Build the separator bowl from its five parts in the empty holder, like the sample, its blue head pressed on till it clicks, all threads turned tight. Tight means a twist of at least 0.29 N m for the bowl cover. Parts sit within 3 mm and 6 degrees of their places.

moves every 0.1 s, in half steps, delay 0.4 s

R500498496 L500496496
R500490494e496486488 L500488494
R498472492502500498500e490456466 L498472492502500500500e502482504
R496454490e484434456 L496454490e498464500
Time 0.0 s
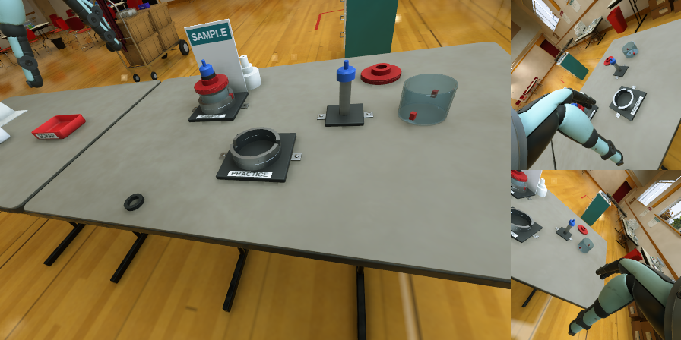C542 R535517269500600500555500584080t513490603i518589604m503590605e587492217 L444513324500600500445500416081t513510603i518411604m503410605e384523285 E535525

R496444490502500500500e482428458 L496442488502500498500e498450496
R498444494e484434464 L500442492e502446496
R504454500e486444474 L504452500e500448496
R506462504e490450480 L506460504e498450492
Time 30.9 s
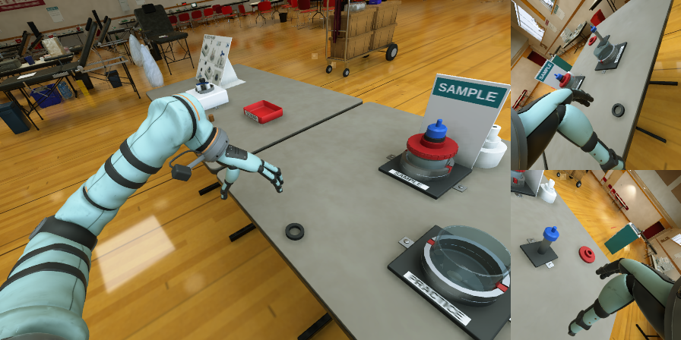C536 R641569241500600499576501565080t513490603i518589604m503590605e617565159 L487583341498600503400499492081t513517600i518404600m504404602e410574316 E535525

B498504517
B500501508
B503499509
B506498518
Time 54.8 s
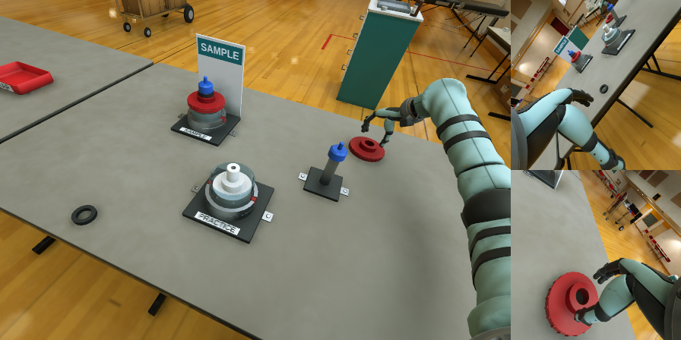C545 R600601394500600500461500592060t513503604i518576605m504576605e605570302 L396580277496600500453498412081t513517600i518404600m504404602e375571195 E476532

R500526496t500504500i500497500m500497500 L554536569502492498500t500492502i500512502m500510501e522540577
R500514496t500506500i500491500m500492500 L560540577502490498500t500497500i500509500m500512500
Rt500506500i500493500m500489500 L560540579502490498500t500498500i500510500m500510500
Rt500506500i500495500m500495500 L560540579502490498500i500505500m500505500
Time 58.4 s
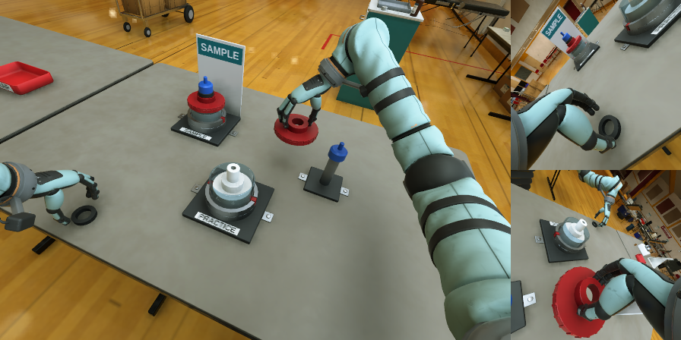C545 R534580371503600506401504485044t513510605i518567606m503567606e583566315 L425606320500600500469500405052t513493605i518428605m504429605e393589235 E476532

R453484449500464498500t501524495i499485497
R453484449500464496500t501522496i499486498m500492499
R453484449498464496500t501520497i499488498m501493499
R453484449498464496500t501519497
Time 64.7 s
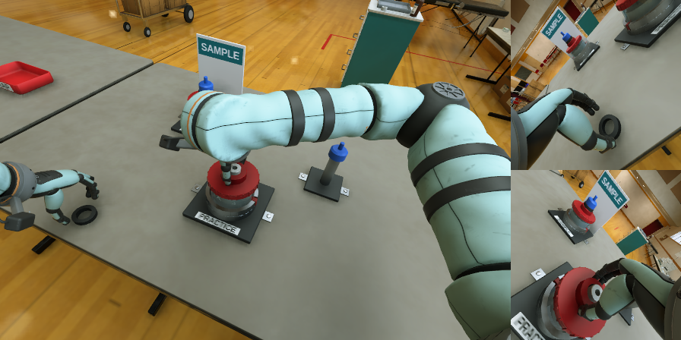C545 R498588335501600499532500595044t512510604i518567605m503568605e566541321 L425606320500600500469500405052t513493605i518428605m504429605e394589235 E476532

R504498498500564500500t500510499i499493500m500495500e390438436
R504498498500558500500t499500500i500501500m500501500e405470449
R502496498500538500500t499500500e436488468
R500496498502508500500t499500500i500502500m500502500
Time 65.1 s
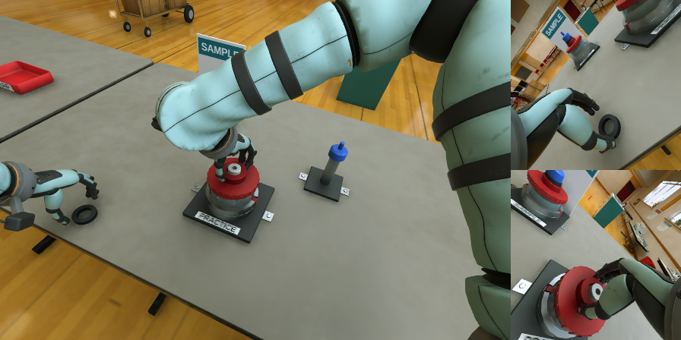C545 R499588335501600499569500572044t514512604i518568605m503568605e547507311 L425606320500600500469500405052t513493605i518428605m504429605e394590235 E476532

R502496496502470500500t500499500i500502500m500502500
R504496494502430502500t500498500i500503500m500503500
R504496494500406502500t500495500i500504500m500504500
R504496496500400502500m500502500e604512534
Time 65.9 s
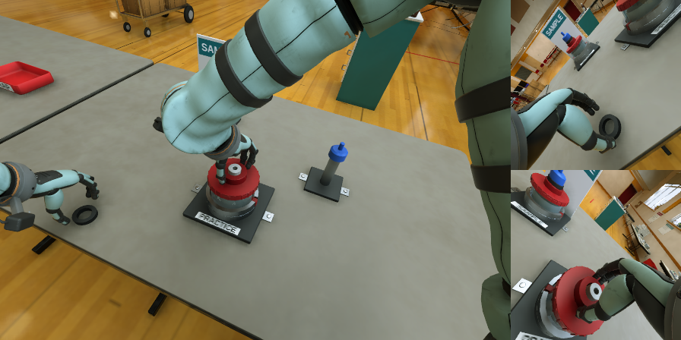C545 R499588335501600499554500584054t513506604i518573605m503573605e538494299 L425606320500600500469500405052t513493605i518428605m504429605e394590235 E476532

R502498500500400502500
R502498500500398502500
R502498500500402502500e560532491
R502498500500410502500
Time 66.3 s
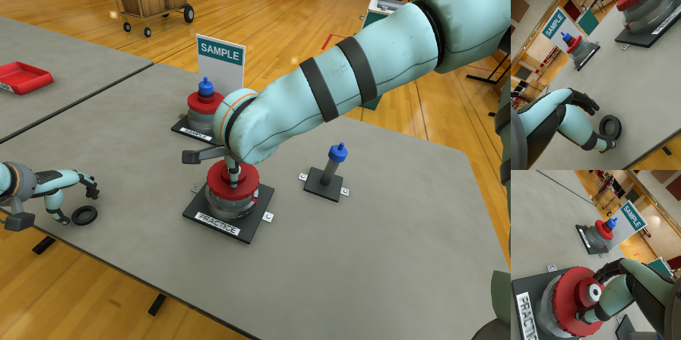C545 R499588335501600499481501598056t513505604i517574605m503573605e564503308 L425606320500600500469500405052t513493605i518428605m504429605e394590235 E476532

R500496502500414502500e533550508
R498494502500410502500e527574521
R500496500498406502500
R500498498498402502500
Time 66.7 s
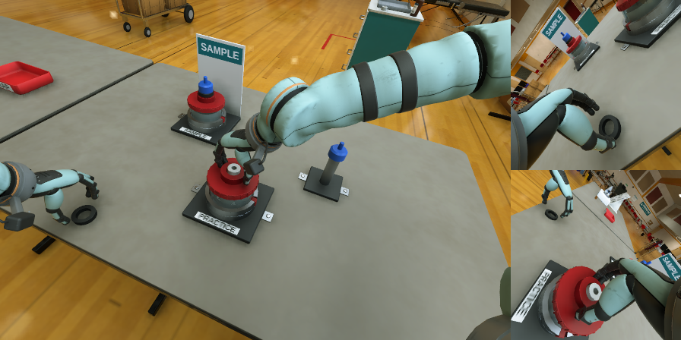C545 R499588335502600500420501560056t513505604i517573605m503573605e582512308 L425606320500600500469500405052t513493605i518428605m504429605e393589235 E476532

R498496498498400502500
R498496496498400502500
R498496496498402502500t500503500i500497500m500497500e436558540
R498498496498418500500t500506500i500495500m500495500e438558534
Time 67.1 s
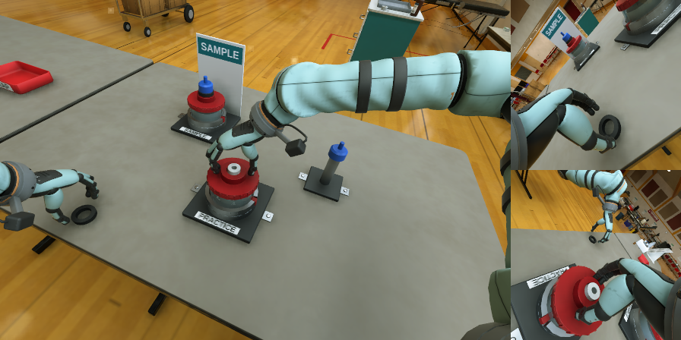C545 R499588335502600501400502496056t513505604i517573605m503573605e587524311 L425606320500600500469500405052t513493605i518428605m504429605e393590235 E476532

R500500498498440500500i500495500m500495500e449546523
Rt500505500i500495500m500495500
R502498496500508500500t500508500i500495500m500498500e502518502
R502498496500550498500t501526495i500484498m501493498
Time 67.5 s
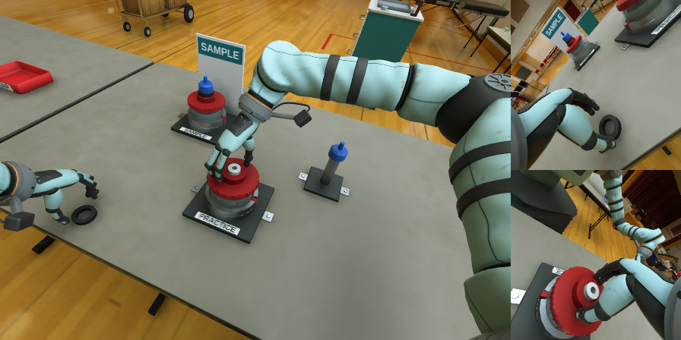C545 R498587335500600501429500430053t513506604i517572605m503572605e578535317 L425606320500600500469500405052t513493605i518428605m504429605e394590235 E476532

R502498498500584500500t504541487i500474494m501488497
R502496498500598500500t506542485i499473493m500488496
R502496498500600500500t506539487m500487497
R502498498500602502500t506532491i498478495m500489498e544460469
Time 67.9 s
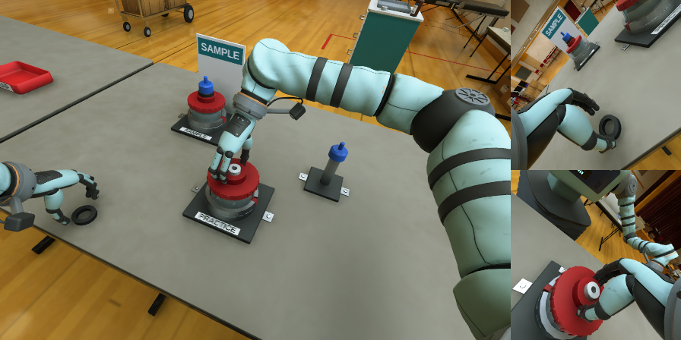C545 R499588335500600500435500424046t512509605i518568605m503567605e574541319 L425606320500600500469500405052t513493605i518428605m504429605e394589234 E476532

R500498498500602502500t505524495i499483497m500492499
R500498496500600502500t505517497i500487498m500495499
R500498496500600500500t504513498i500490499m501496499
R500498496500600500500t504510499i500493499m501497499
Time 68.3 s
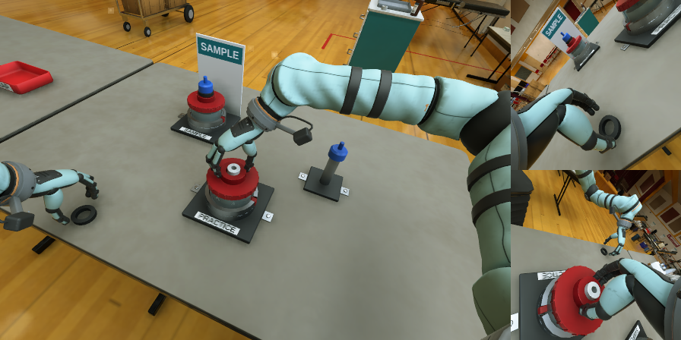C545 R499588335501600500401501486042t511512604i518568605m503566605e587537314 L425606320500600500469500405052t513493605i518428605m504429605e393590235 E476532

R500498496502602500500t504508500i499494500m500498500
R500498496502602500500i499493500
R500496496502602500500t504514499i499490499m500496500
R498498496502602498500t504521497i499485498m501493499e403462523
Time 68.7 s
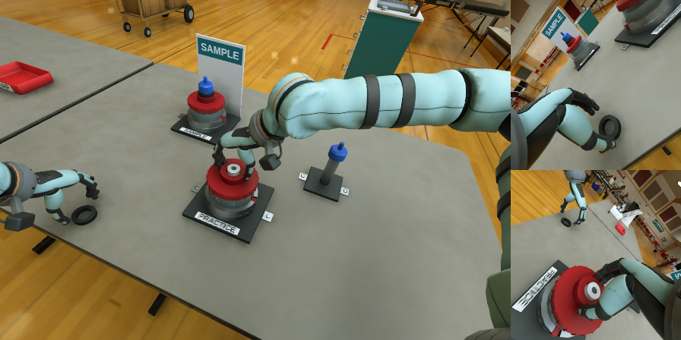C545 R499588335501600499419501558044t512511604i518568605m503567605e590529311 L425606320500600500469500405052t513493605i518428605m504429605e393590235 E476532

R498498496502602498500t503525495i499482497m501492498e389446512
R498498498502600498500
R500498498500600498500t503523495i500484497
R500500496498592496500t503521496i500485498m500494499e374422463
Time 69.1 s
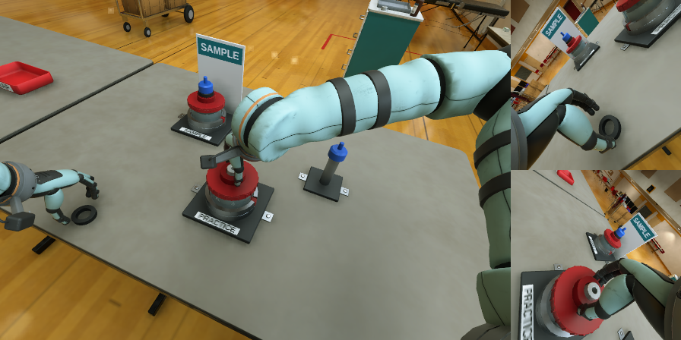C545 R499588335499600499482501598044t513511605i518568606m503567605e579524314 L425606320500600500469500405052t513493605i518428605m504429605e393590235 E476532

R500500496500586496500t503520496i499486498e352400430
R500496498502578498500t501510499i499492500m500497500e364430427
R502496500502566498500t499500500i500499500m501500500e393468444
R502496502502542500500t499499500i500501500m500501500e432490466
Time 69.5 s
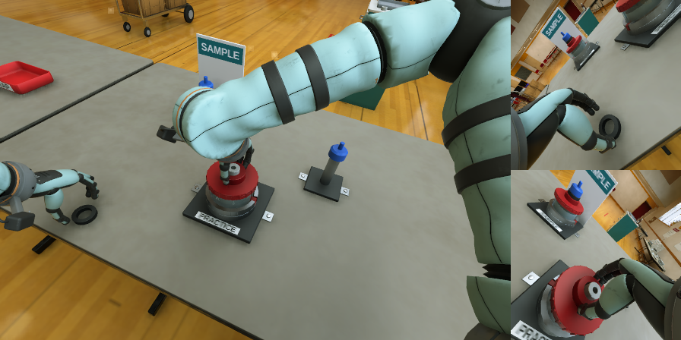C545 R499588334499600499553501585043t513511605i518568605m503566605e557513314 L425606320500600500469500405052t513493605i518428605m504429605e394590235 E476532

R502496502502510500500t499499500m500501500
R502496500500492500500t501498500i500502500m500502500
Rt501498500i500502500m500503500
Rt500496500i500504500m500506500
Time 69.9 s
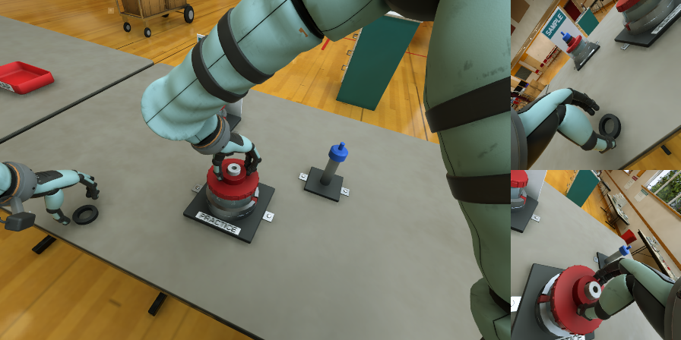C545 R499588335500600499587500550045t514510605i518569606m503567605e532497299 L425606320500600500469500405052t513493605i518428605m504429605e394590235 E476532

Rt500497500i500502500m500504500
hold
R504498498500478500500
R504498500500436500500
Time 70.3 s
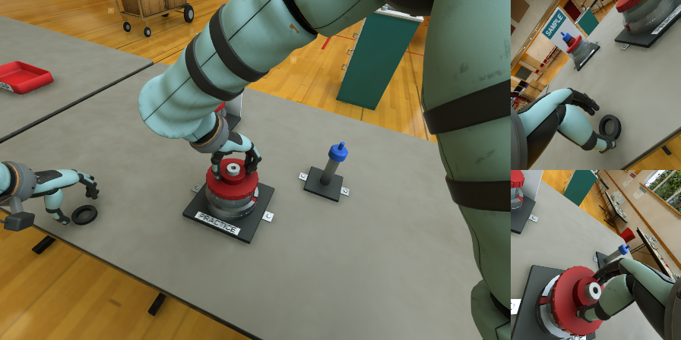C545 R499588335500600500588500548050t513508605i518571606m503569605e529496296 L425606320500600500469500405052t513493605i518428605m504429605e394590235 E476532

R504498500500408500500e573494520
R504498496500400502500e606518540
R502496498500400502500e627540549
R502496502500400502500
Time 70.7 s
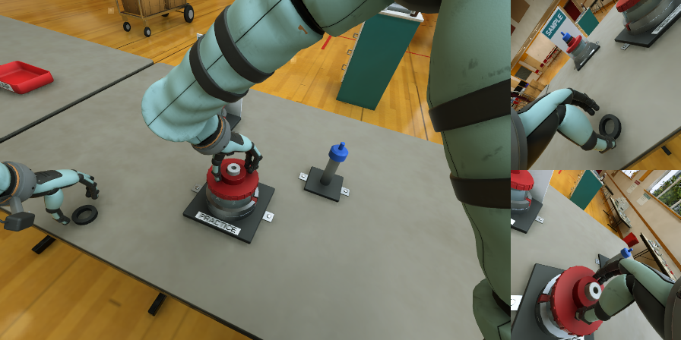C545 R499588335500600499581500559055t513505605i518573606m503573605e530496296 L425606320500600500469500405052t513493605i518428605m504429605e394590235 E476532

R502498502500400502500
R502498500500400502500
R502498498500400502500
R502498498500400502500e584544495
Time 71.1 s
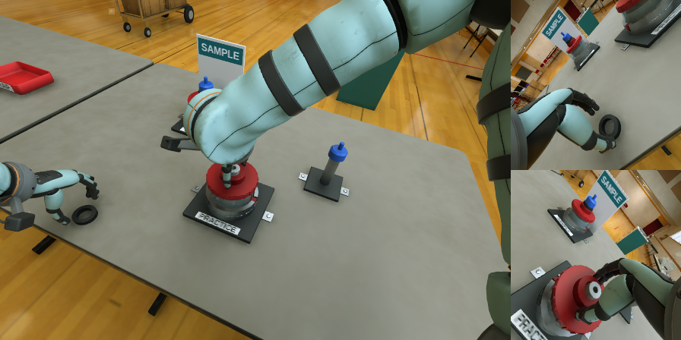C545 R499588335501600499519500598055t513505605i518573606m503573605e551498304 L425606320500600500469500405052t513493605i518428605m504429605e394590235 E476532

R502498500498404502500
R500496500498410502500
R498496502500414504500e533554510
R498496502500412504500e531584522
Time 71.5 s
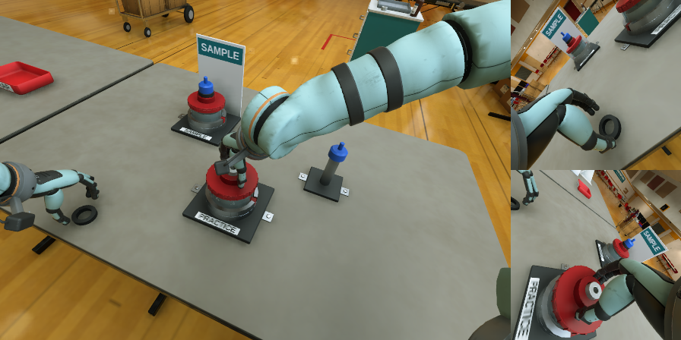C545 R499588335501600500446501584055t513505605i518573606m503573605e575508308 L425606320500600500469500405052t513493605i518428605m504429605e394590235 E476532

R502498500498410502500
R502496498498406502500
R498496496498402502500
R496496496498400502500
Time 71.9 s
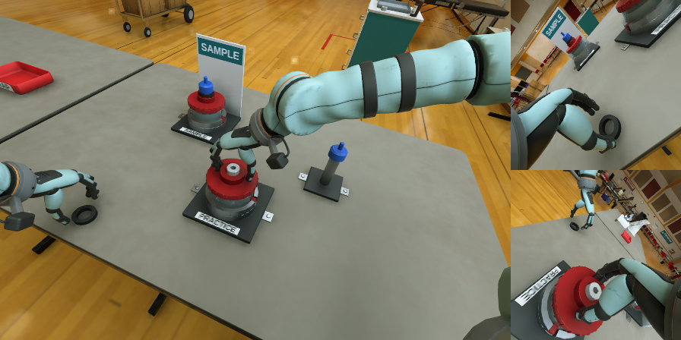C545 R499588335501600500405501531055t513505605i518573606m503573605e586516308 L425606320500600500469500405052t513493605i518428605m504429605e394590235 E476532

R496496496498400500500t500502500i500499500m500498500e434556540
R498498496498416500500t500505500i500496500m500495500e438558534
R500500498498438500500m500495500
Rt500504500i500496500m500495500e471524512
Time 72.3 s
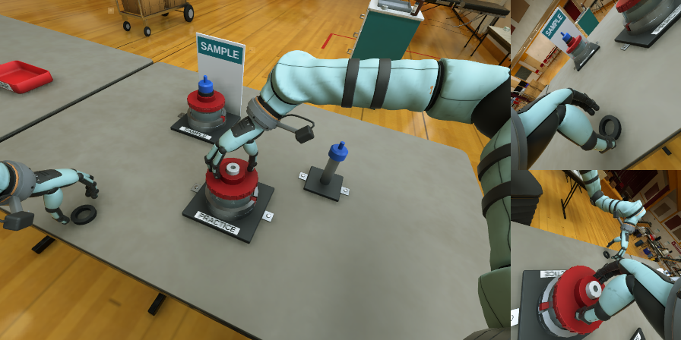C545 R499588335501600501405501470056t513505605i518573606m503573605e585529314 L425605320500600500469500405052t513493605i518428605m504429605e393589235 E476532

R500496496500506498500t500504500i500501500m500499500
R502498496500546498500t500506500i500496500m500498500
R502498498500582500500t502524496i499485498m500492498
R504496498500598500500t504539488i499474494m501486496
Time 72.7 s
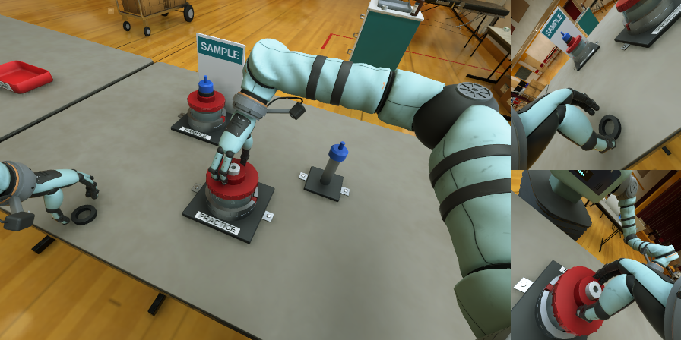C545 R499588335499600500443499418048t513509605i518570606m503569605e573539319 L425606320500600500469500405052t513493605i518428605m504429605e394589234 E476532

R504496498500602500500t505542484i499472492m501485495e556470469
R502496498500602502500t505539486i499473493m501484496
R500496498502602502500t505534490i499477495m500487497
R500496496502600502500t504526494i499482497m500490498
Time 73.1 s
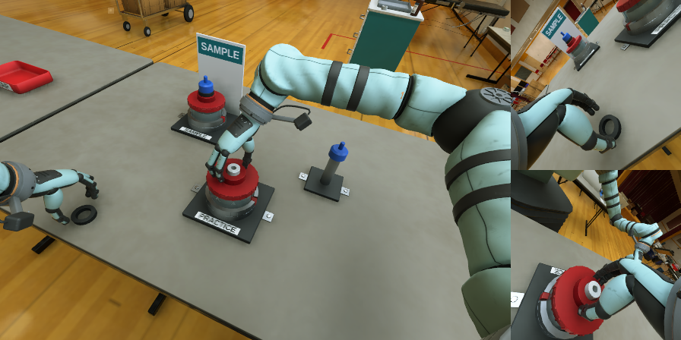C545 R499588335501600500414501449044t512511605i518569605m503567605e580539317 L425606320500600500469500405052t513493605i518428605m504429605e394589234 E476532

R500498496500600502500t503519496i499487498m500493498
R500498496500600502500t503514498i499490499m500494499e474470505
R498496496500602500500t502510499i500493500m500496500
R498496496500602500500t502508500i500494500
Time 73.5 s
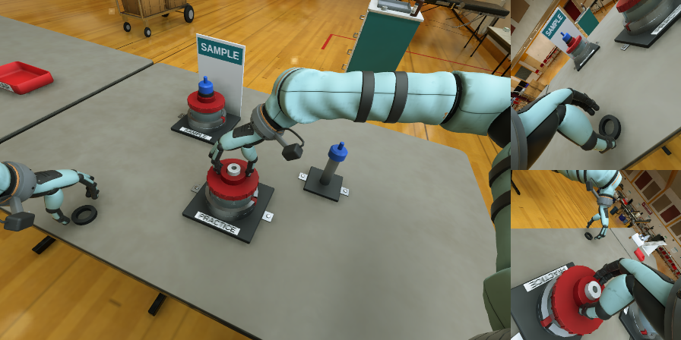C545 R499588335501600500403501522043t512512605i518568605m503567605e590532312 L425606320500600500469500405052t513493605i518428605m504429605e393590235 E476532

R498496496502602500500
R500496496502602500500t503512499i499492499m501495499
R498498496502602498500t503519497i499488498m501493498e391450512
R498498496502602498500t503527494i499483497m501491498
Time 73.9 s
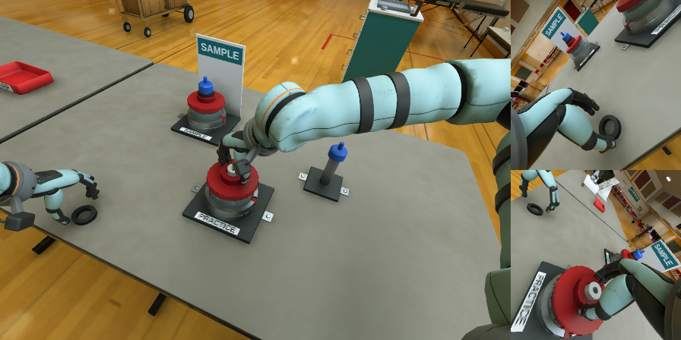C545 R499589335500600499444501583045t512510604i518568606m503567605e586525312 L425606320500600500469500405052t513493605i518428605m504429605e393590235 E476532

R498496496502602498500m500491498
R498500494500600496500t503525494i499484497e366428463
R500500496500598496500t503519497i499488499m500493499e338406427
R502496498502586498500t501507500i500495500m501497500e358434424
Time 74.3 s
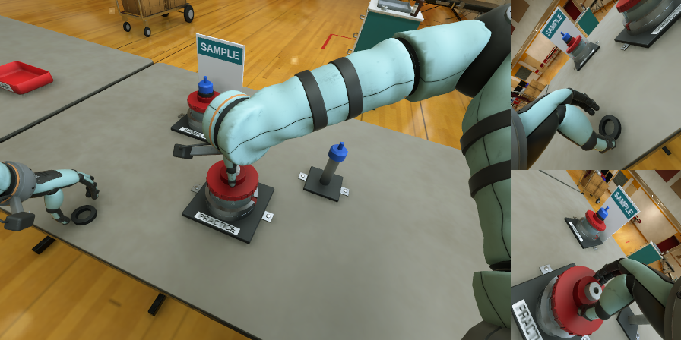C545 R499589335499600499517501598044t512510605i518568605m503566605e567517314 L425606320500600500469500405052t513493605i518428605m504429605e393590235 E476532

R500494500504566500500t498499500i500499500m501500500e397474446
Rt498498500i500501500m500501500e446494473
R502496502500494500500t499498500m500501500
R504496500500454500500t500498500i500502500m500502500
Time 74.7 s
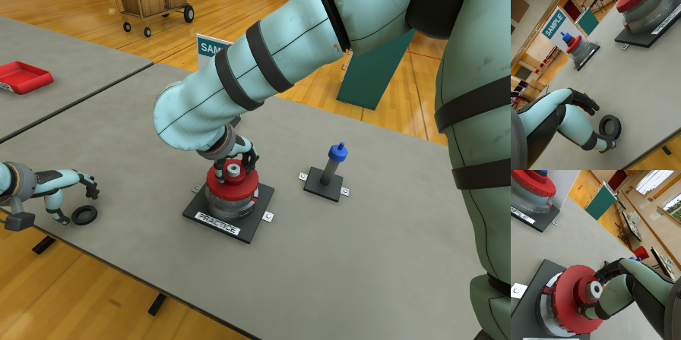C545 R499589334500600499579500562044t513511605i518569605m503567605e540501305 L425606320500600500469500405052t513493605i518428605m504429605e394590235 E476532

R504496498502420500500t501495500i500504500m500505500
R504496498500404500500i500503500e588500527
R502498498498400500500t501498500e621528549
R502498502500400502500
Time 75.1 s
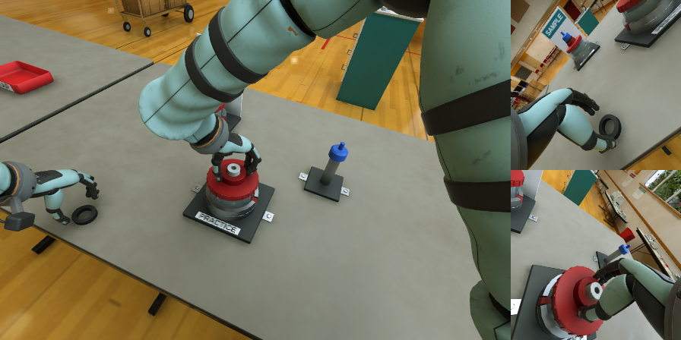C545 R499589335500600500586500552048t511508605i518570605m503568606e529496296 L425606320500600500469500405052t513493605i518428605m504429605e394590235 E476532

R504498502500400504500
R502498500500400502500
R502496498500400502500
R502496500500400502500
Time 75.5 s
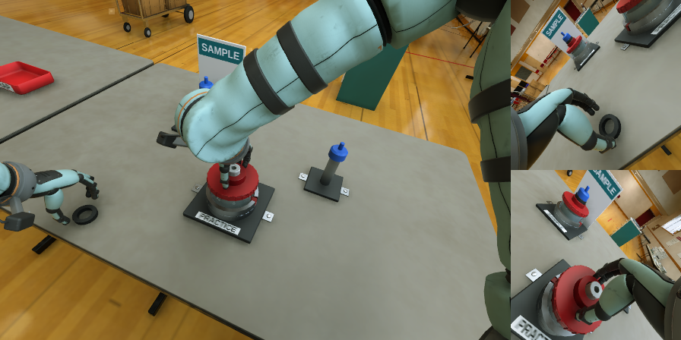C545 R499589335501600499530500595056t512504605i518573605m503573606e546497303 L425606320500600500469500405052t513493605i518428605m504429605e394590235 E476532

R504498500500400502500
R502498500498406502500
R500498500500412502500e538538502
R498496502500414502500e539566514
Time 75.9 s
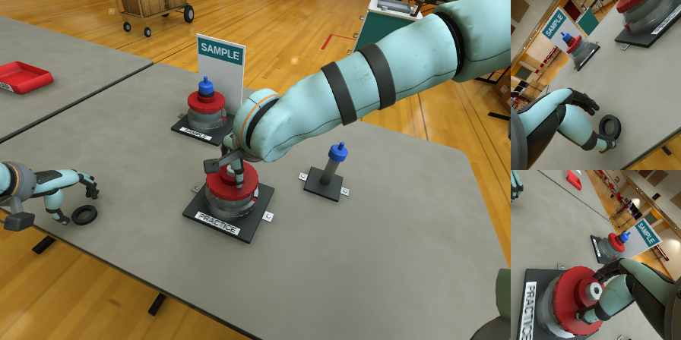C545 R499589335501600499456501590056t512505605i518573605m503573606e571506308 L425606320500600500469500405052t513493605i518428605m504429605e394590235 E476532

R500498502498412502500e525584525
R502498500498408502500
R502496498498404502500
R498496496498400502500
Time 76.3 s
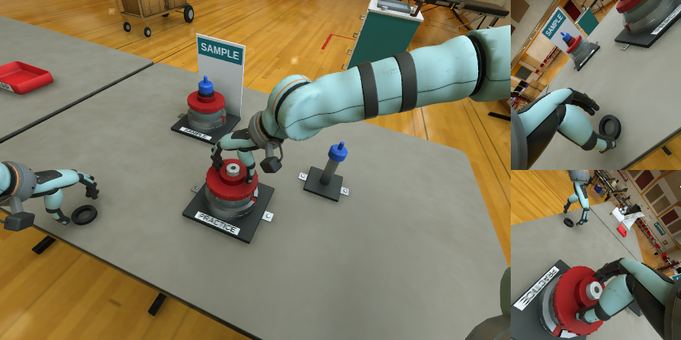C545 R499589335501600501409501540056t512505605i518573605m503573606e584513308 L425606320500600500469500405052t513493605i518428605m504429605e394590235 E476532

R496496496496398502500e444558539
R498498496496406500500t500504500i500496500m500495500e436560538
R498498498498424500500t500510500i500490500m500490500e440552529
R500496498500450500500t500511500i500489500m500489500
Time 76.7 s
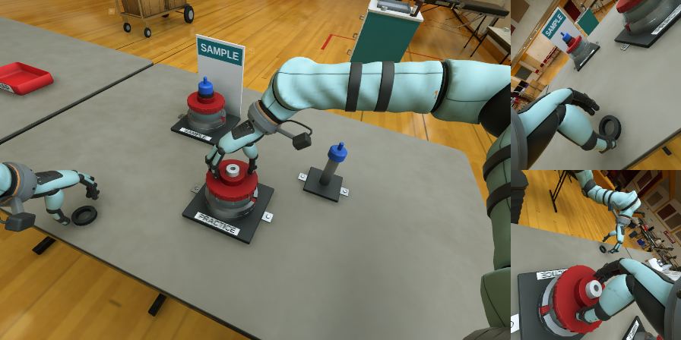C545 R499589335501600501404501471056t512505605i518574605m503573606e586529313 L425606320500600500469500405052t513493605i518428605m504429605e393590235 E476532

R502498496500484500500t500505500i500501500m500494500
R502498496500506500500t500513498i499493499m500497498
Rt502531493i499482497m501491497
Rt504545484i499471492m501485495
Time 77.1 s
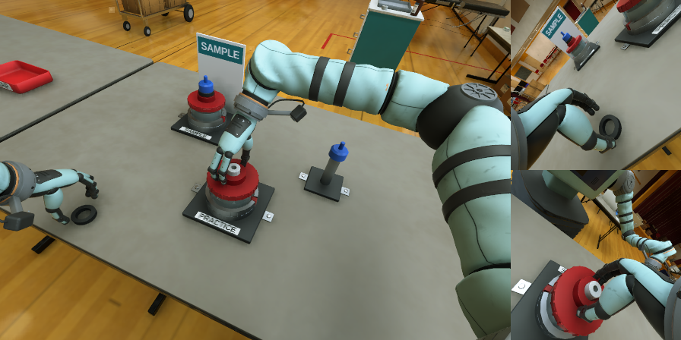C545 R499588335500600500440500420047t513509605i518569606m503567606e575539319 L425606320500600500469500405052t513493605i518428605m504429605e394590234 E476532

Ri499471492m501484495
Rt505545482i499469490m501481494
hold
Rt504540486i499473493m500483496
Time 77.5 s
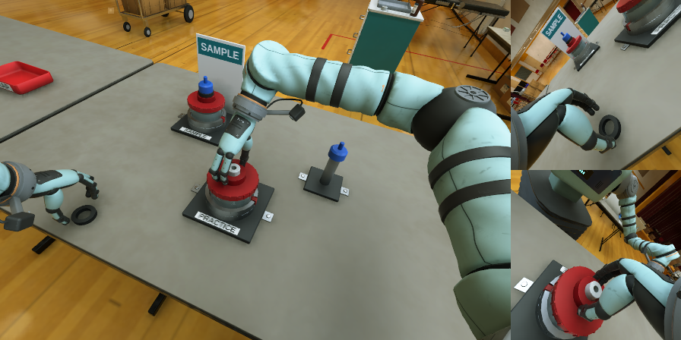C545 R499589335500600500440500420044t512510604i518568605m503567605e573540319 L425606320500600500469500405052t513493605i518428605m504429605e393590235 E476532

R498496496t503533490i499478495m500486496
Rt502528493i499482496m500488497
Rt502525494i499483497m501489497
Rt501524495i499485498m501490498
hold
R500496498500504500500t502530493i499481496m501489497
R500498498500534500500t502533492i499479496m501487497
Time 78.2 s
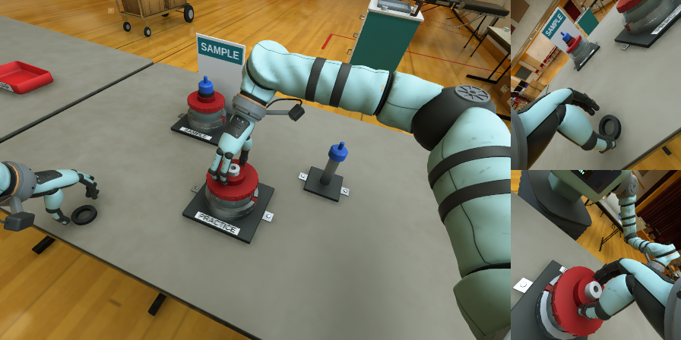C545 R498589335500600500440500420044t513510604i518567605m503566605e573540319 L425606320500600500469500405052t513493605i518428605m504429605e394590235 E476532

R502498498500572500500t503534491i499478495
R504498498500592500500t504538488i498476494m500485496
R502498498500598500500t505542485i498473492m500484495
R502498498500598500500t506546482i498471491m500482495
R502498498500596500500t506545482
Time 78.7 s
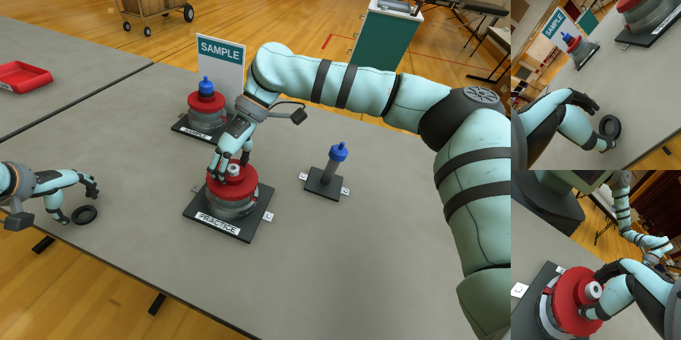C545 R498589335500600500426500432044t512510604i519567605m504566605e576540319 L425606320500600500469500405052t513493605i518428605m504429605e394590235 E476532

R502498498500596500500t506544484i498472492m501483495
R502500498502598500500t506541486i498474493m501484496
R502500498502598500500t506538488i498476494m500485496
R500500498500596502500t505534490i498479495m500487496
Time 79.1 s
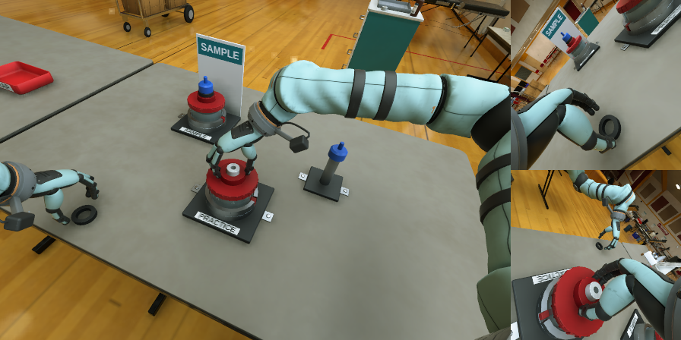C545 R498589335501600500400501499043t511511604i519567605m503566605e588535313 L425606320500600500469500405052t513493605i518428605m504429605e393590235 E476532

R500500498502580502500t505531492i498481496m500488497
R500500498502560500500t504530493i498482497
R500500498502550498500m501489498
R500500496500546498500t503531492i499481496e453480513
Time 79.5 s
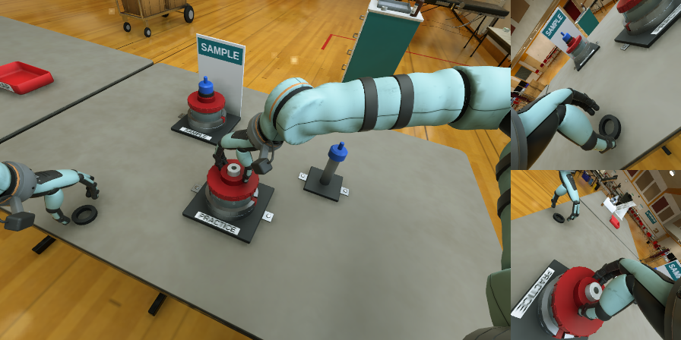C545 R499589335500600499425501566043t512510604i519567605m503566605e589527311 L425606320500600500469500405052t513493605i518428605m504429605e394590235 E476532

R500500496500546500500t504535490i499478495m501487497
R500500498500546500500t505539487i499474493m501485495
R500500498500546498500t506541485i499473492m501483495
R502500496500548498500t507541486
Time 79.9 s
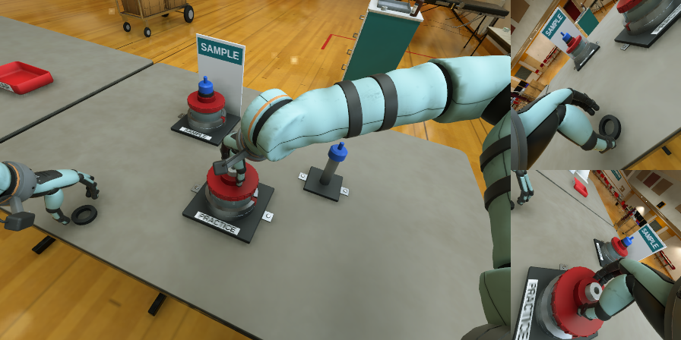C545 R499589335500600500461500592044t513510604i517567605m503566605e582525314 L425606320500600500469500405052t513493605i518428605m504429605e394590235 E476532

R502500496500548498500i499474493
R502498496500546498500t510539487i498475494m500484496
R504498496500538498500t513537489i498478495
R502496498500494500500t516535490m499484496
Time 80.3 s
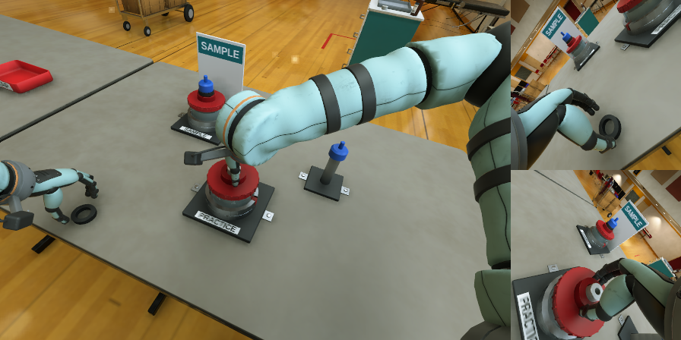C545 R499589335499600500494500600043t509511604i518567605m503567605e573520315 L425605320500600500469500405052t513493605i518428605m504429605e394589235 E476532

Rt518535490i496478495
hold
hold
hold
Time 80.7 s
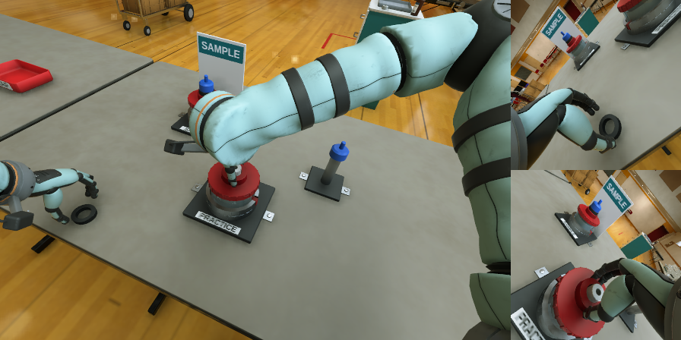C545 R499588335500600500519500598043t504512604i521566605m504568606e564515314 L425605320500600500469500405052t513493605i518428605m504429605e394589234 E476532

Rt513530493i497482496m501488497 L500512498
Rt505512499i499493499m500495499 L500524498
Rt500499500i500501500m500501500 L500526498
Rt500499500i500501500m500501500 L500522498
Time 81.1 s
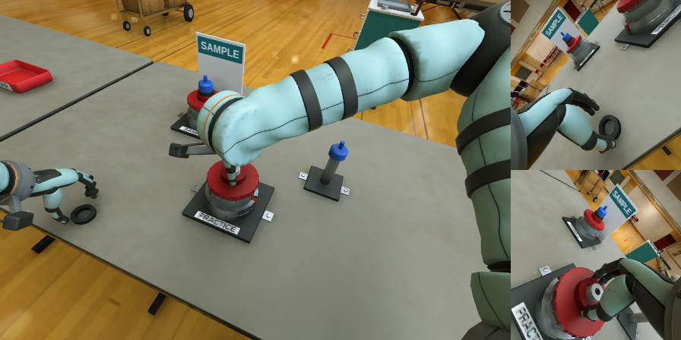C545 R499588335500600500511500599043t508511604i520566605m503567606e566517315 L425605320500600500469500405052t513493605i518428605m504429605e394589235 E476532

Rt500499500i500502500m500501500 L502512498
Rt501498500i500502500m500502500
Rt501495500i500505500m500505500
Rt503494500i498507500m501507500 Lt500497500i500503500m500503500
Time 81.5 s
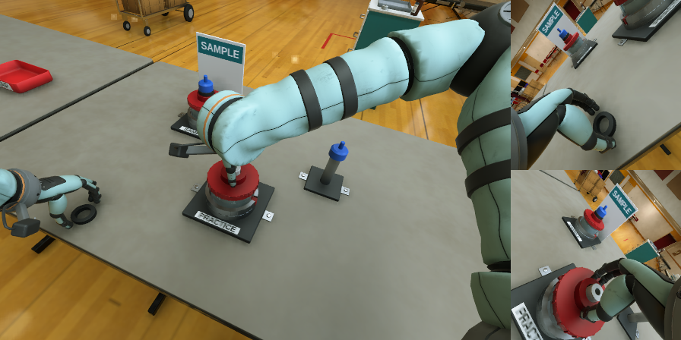C545 R499588335500600500511500599046t507509604i520568605m502569606e566517315 L425610320500600500469500405052t513493605i518428605m504429605e394592233 E476532

Rt504497500i498505500m501504500 Lt500492500i500508500m500508500
Rt504500500i498501500m501500500 Lt500496500i500503500m500501500
Ri499498500 Lt501482497i500511499m500506499
Ri499498500 Lt503467490i500521495m500511497
